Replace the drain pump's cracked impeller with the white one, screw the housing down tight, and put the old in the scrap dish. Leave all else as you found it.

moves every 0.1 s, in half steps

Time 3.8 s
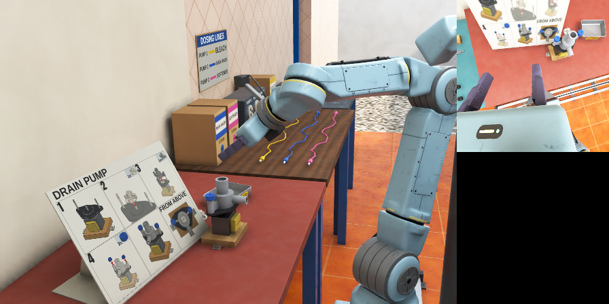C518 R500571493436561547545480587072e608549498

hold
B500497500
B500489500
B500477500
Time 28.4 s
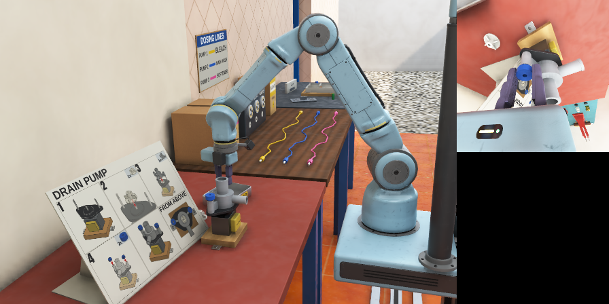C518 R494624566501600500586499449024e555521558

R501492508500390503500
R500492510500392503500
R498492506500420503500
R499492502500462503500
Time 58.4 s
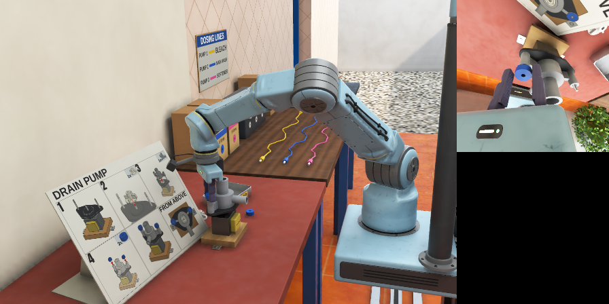C518 R480624545500600500469500595033e543546501

R513500500500586500500
R507500501500540500500
R502500501500508500500
hold
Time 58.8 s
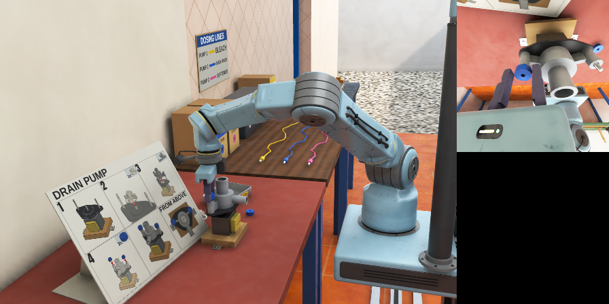C518 R482624545500600500519500598033e542550496

hold
R498500496500498500467
R497500495500492500500
R494500495500450500500
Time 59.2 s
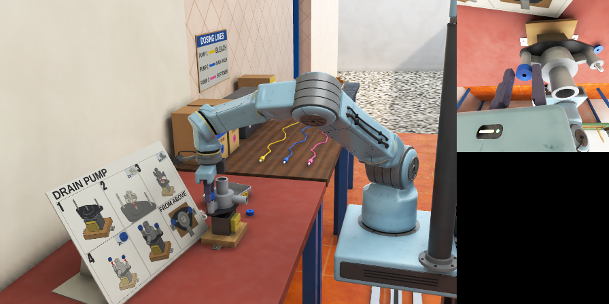C518 R482624545500600500518500598031e543550496

R490500497500406500500
R488500495500388500500
R488498493500384500500
R491498490500384500500
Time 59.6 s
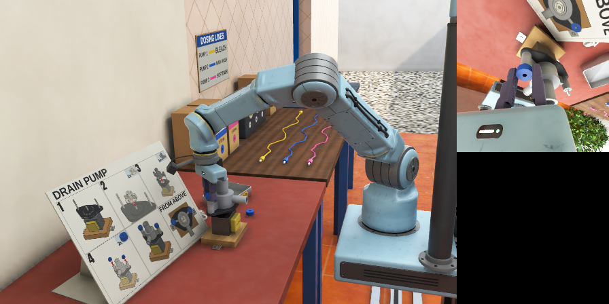C518 R480624544500600500442500581024e544541506

R492498488500384500500
R495496488500382500500
R497496487500384500500e510474542
R500496487500386500500e509476539
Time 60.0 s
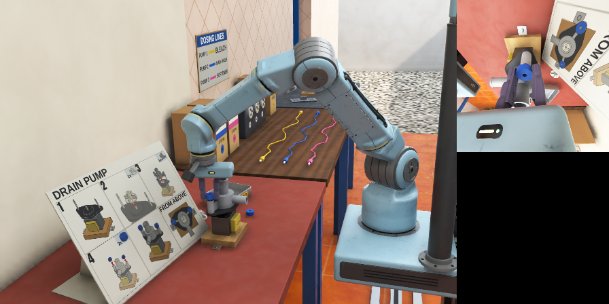C518 R479624542500600500400500506024e545534516

R503494487500384500500e510476542
R505494488500384500500e511476540
R506494489500386500500
R509494492500386500500
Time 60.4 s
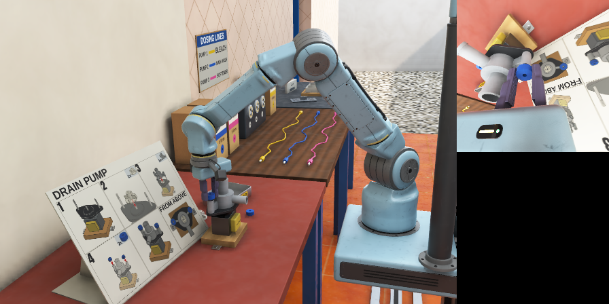C518 R479624539501600500432500427024e547530525

R511492493502384501500
R511492496502386501500
R511492499502386501500
R512492502500386500500
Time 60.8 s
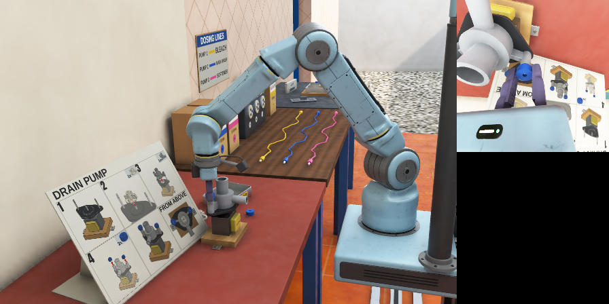C518 R482624538500600500515500401024e549526535

R509492505502386501500
R508492506502388501500e508490530
R506492508502390501500e508492528
R505492509500390503500e507494532
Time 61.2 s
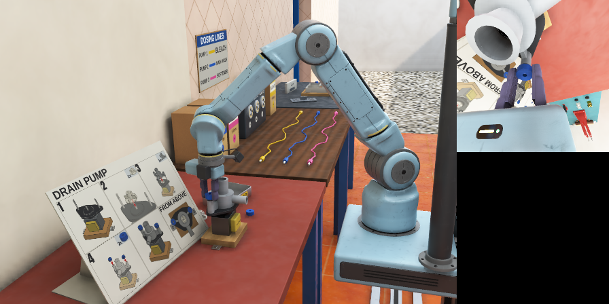C518 R484624539501600500579499439024e550524542

R502492510500392503500
R500492510502388501500
R497492510500390503500
R496492507500426503500
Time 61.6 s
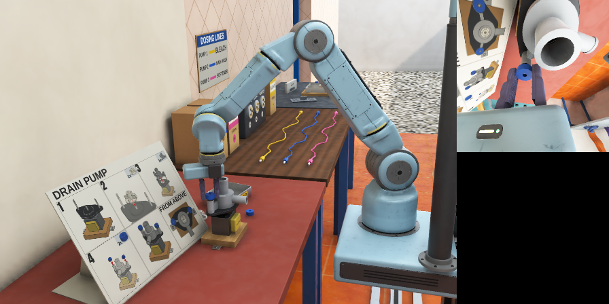C518 R484624542501600500596499528024e549524550

R497492503499468502500
hold
hold
R503496500500502503510
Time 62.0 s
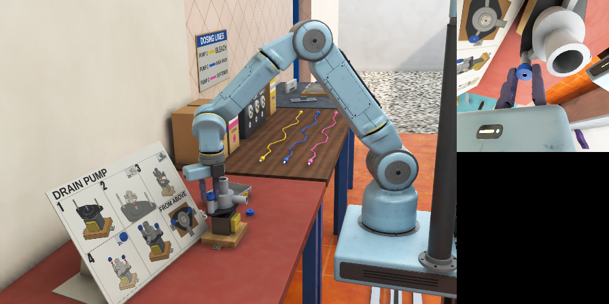C518 R484624543501600500591499542024e549524552

R504498501500510503509
R505502494499548502500
R505504488498590499500
R502502486498608499500
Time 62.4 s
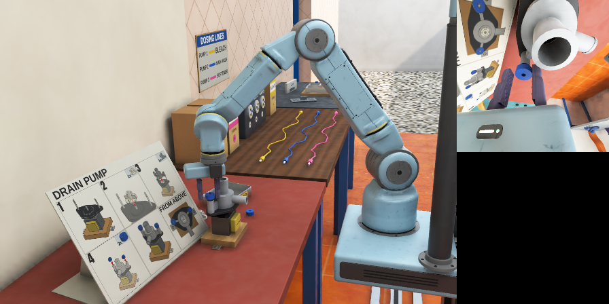C518 R485624542500600500598500518033e550524549

R499500486500610500500e500502459
R495502488500610500500e497504456
R493500486498610499500e496506461
R489500491498610499500e495508462
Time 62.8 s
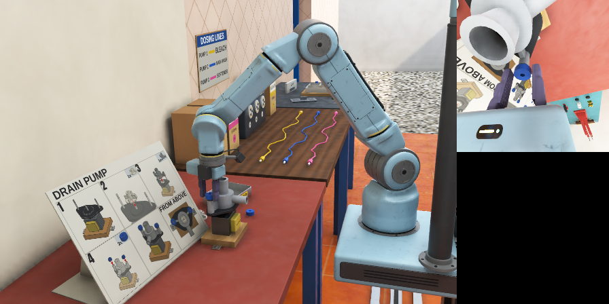C518 R484624539500600500578500438033e550524540

R485500493500614500500
R487500494500614500500
R486500498500614500500
R485502503500614500500
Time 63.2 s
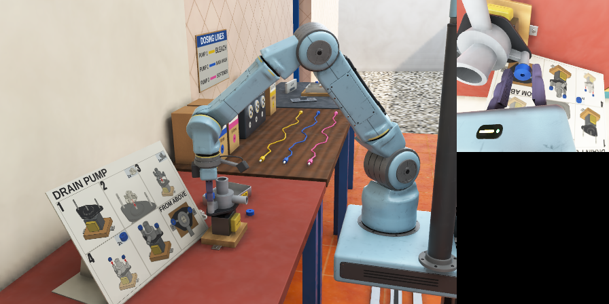C518 R482624537500600500503500400033e548527532

R486502504498616499500
R488500508498612499500e490518458
R488500511500614500500
R491500511500616500500
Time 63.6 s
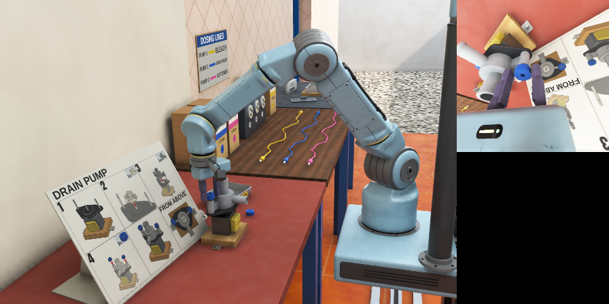C518 R478624539500600500418500443033e546531523

R494500513498616499500
R500500516497614500500
R503502515500614500500e493526455
R506500515500614500500e493530452
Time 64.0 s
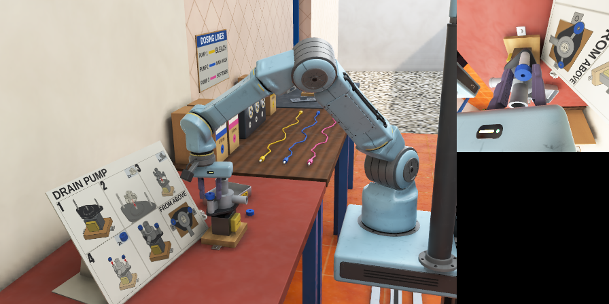C518 R478624542500600500404500528033e545536514

R505500512500614500500e493532452
R511500512500614500500e494534454
R514502509500614500500e494538451
R515502504498614499500e494542451
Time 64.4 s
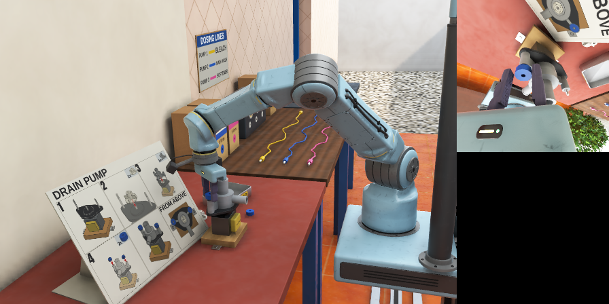C518 R480624545500600500461500592033e543544503

R514500502497614500500e494544451
R510500500500580500500
R504500501500532500500
hold
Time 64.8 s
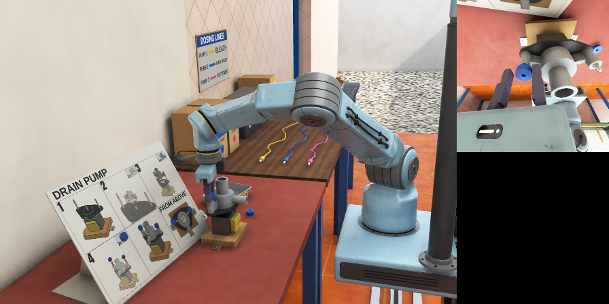C518 R482624545500600499518500598033e542550496

R500500500
hold
hold
R500500497500500500467
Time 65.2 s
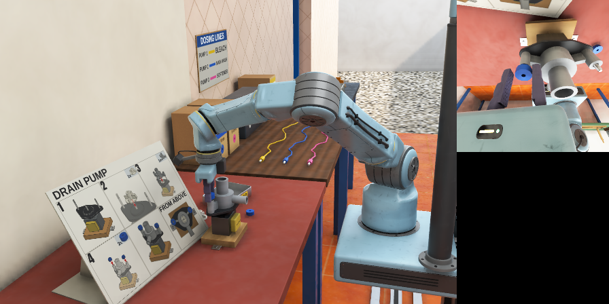C518 R482624545500600499518501598033e542550496

R499500494500492500500
R494500495502450501500
R490500497502406501500
R488500495500386500500
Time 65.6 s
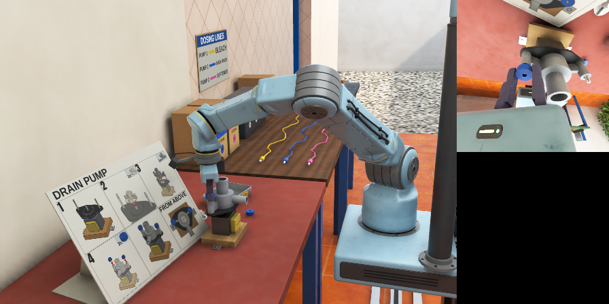C518 R481624544500600500482500598025e543546500

R488500493500384500500
R491498490500384500500
R492498488501384498500
R495496488500382500500
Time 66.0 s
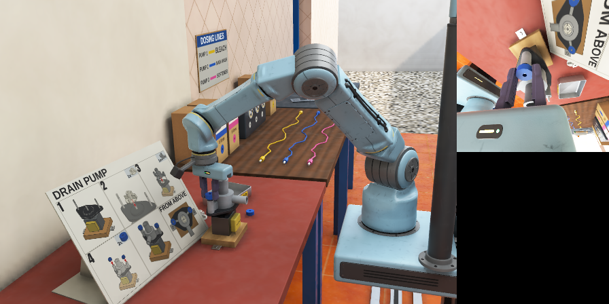C518 R479624543500600500418500557024e545537512

R497496487500386500500
R500496487502384501500
R503494487500384500500e511478537
R505494488500386500500e510480535
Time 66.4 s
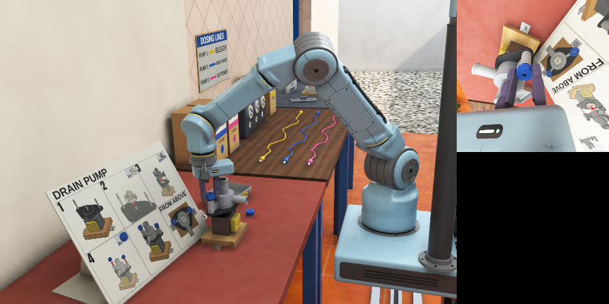C518 R479624540501600500408501461024e546532521

R506494489502386501500
R509494492500386500500
R511494493500386500500
R511492496502384501500
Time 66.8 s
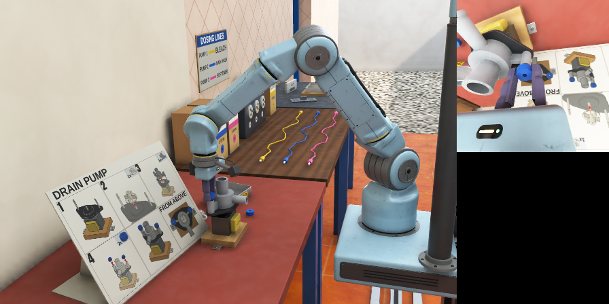C518 R481624538500600500471500404024e548528530

R511492499502384501500
R512492502502384501500
R509492505502386501500e510488532
R508492506502388501500e507490529
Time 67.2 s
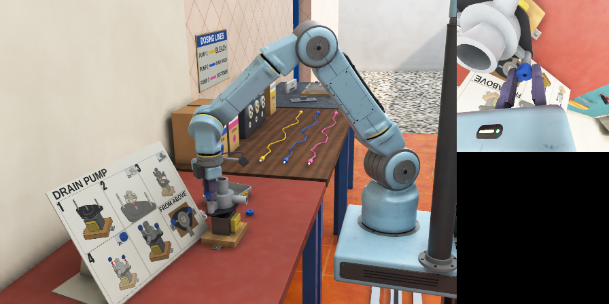C518 R483624539501600500556500417024e549525539

R506492508502388501500e509490533
R505492509500388503500e507492535
R502492510500388503500
R500492510500390503500
